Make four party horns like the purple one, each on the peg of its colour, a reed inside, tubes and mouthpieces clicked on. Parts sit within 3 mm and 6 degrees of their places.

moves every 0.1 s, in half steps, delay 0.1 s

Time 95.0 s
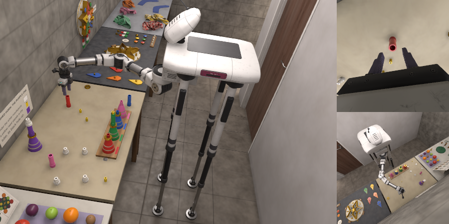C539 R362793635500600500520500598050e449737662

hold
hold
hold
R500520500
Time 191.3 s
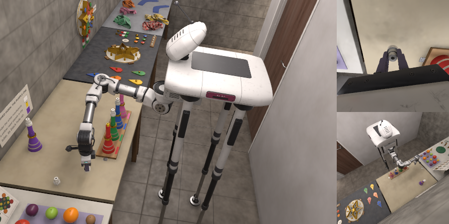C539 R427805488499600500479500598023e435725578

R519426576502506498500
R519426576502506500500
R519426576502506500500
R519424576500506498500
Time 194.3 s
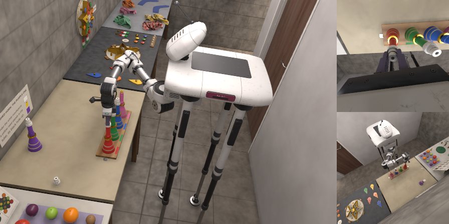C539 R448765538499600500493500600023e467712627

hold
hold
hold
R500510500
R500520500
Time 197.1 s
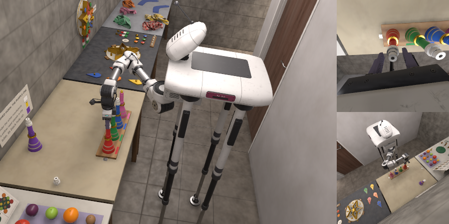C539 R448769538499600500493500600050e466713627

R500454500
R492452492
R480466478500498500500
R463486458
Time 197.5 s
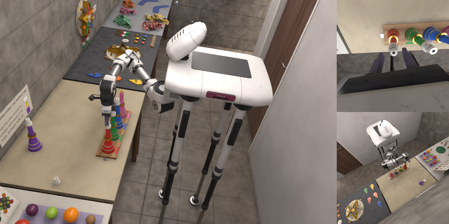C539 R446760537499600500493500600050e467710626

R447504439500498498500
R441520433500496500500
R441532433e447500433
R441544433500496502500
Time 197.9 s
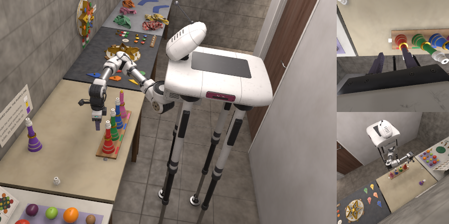C539 R436762524500600500491500600050e456709615

R437554429500496500500
R437560429500496500500
R437560429
R439558431498496502500
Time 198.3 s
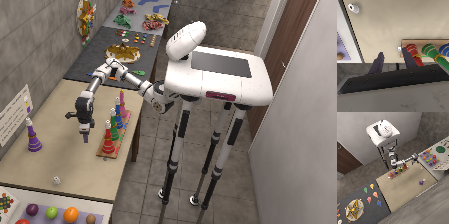C539 R424772511500600500489500599050e445713599

R439558431
R437560429498496502500
R437560429500496502500
R437560431500496502500
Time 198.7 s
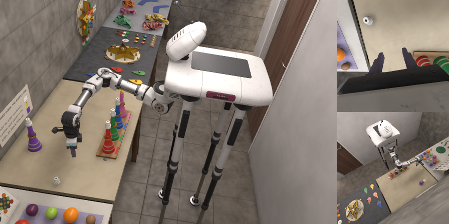C539 R409786494500600500486500599050e437721583

R439560431
R441558433498498502500
R443554437498496502500
R453548449
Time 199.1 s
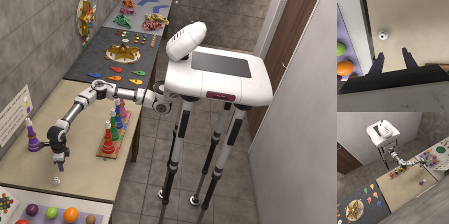C539 R396798480500600500484500599050e433729565

R467542462500498502500
R482534480
R494526494
R498514500
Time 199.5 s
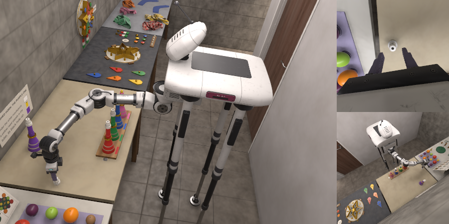C539 R391806473500600500482500598050e432736553

hold
hold
hold
R500520500
R500540500
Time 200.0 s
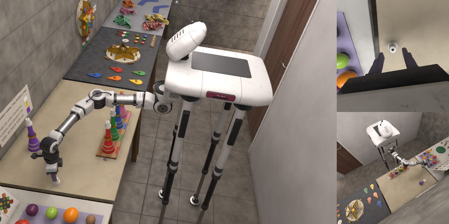C539 R390807473499600500482500598050e432736553

R500548500
R500540500500500500460
R500528500500500500460
R500518500500500500460
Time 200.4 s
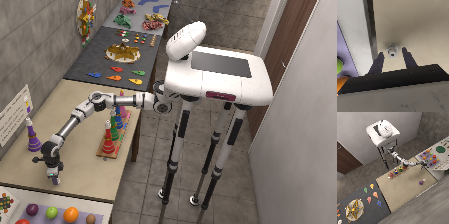C539 R390816473500600500482500598050e433741552

hold
R500502500500500500469
R500500500500500500475
hold
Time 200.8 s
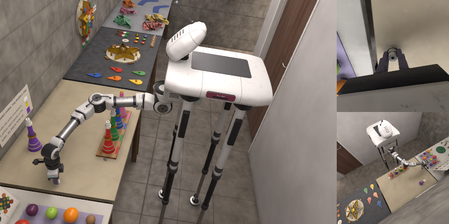C539 R390818473500600500482500598024e433742552

hold
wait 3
R500478502
R502458506
R512454530
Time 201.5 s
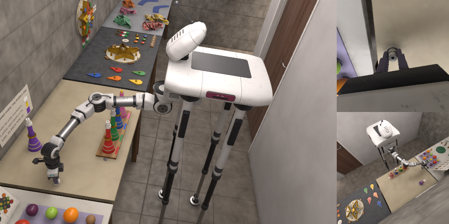C539 R390816474499600500482500598023e433742552

R523460558500502500500
R531462580500504500500
R537460592500504498500
R539458597500504498500
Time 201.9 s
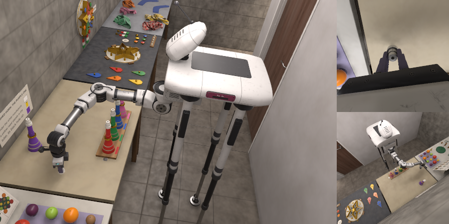C539 R394808484498600500484500599023e432735566

R539458599500504498500
R539460599500504498500
R539462599500504498500
R539460599502504498500
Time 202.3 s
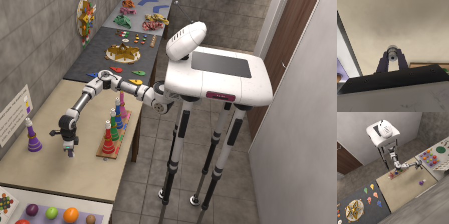C539 R404798508499600499487500599023e437728589

R539460599502504498500
R539460597500504498500
R539460599500506500500
R539460599
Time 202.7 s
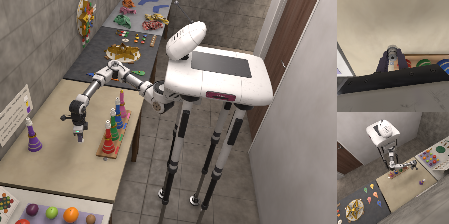C539 R412789528499600500490500599023e448721608

R541462599502504498500
R539464599502504498500
R539466599500504498500
R539464601500504500500
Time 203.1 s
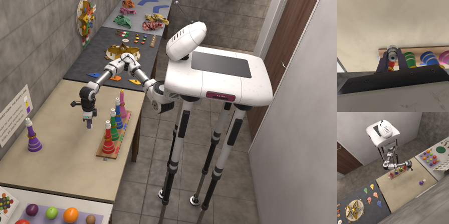C539 R420781549499600500493500600023e464716626

R539464601500504498500
R539466599500504498500
R539466599500506498500
R539466599
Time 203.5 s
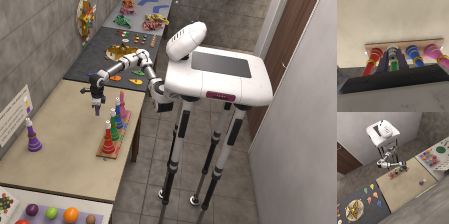C539 R429774571499600500496500600023e485714639

R539464599502504500500
R539466599502504500500
R539466599500504500500
R537466598500504500500
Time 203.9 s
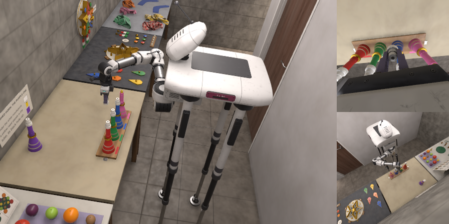C539 R436767590499600500499500600023e507714647

R539464599502504498500
R537466592502504498500
R533470584500504500500
R529480566500504500500
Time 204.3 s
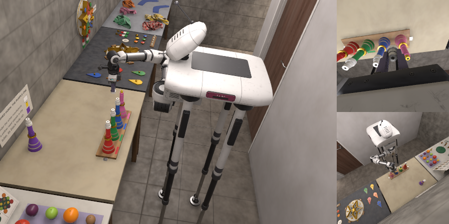C539 R446759613499600500502500600023e526716648

R525488546
R522500524
R518508508
R510508500
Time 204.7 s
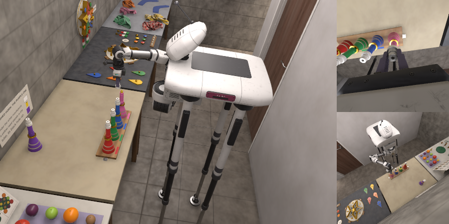C539 R451757621499600500504500600023e536718648

R504504498
hold
hold
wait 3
R514506500
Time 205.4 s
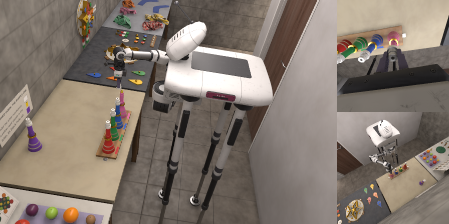C539 R452758621499600501504500600023e537718648

R526512500e528502494
R526518498
R518522498
R508524500
